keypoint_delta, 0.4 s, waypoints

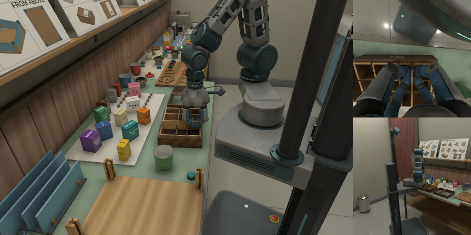R 60 526 787, 2 100 0, -76 2 -65, 5, tips 0 -12 157, 13 0 156, 0 13 156, -12 0 156. Base. Camera 600, -1 54 84, 100 2 0

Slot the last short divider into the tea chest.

R499499500507500507492500494t500494501i506500501m500506500r494500500 B500500500
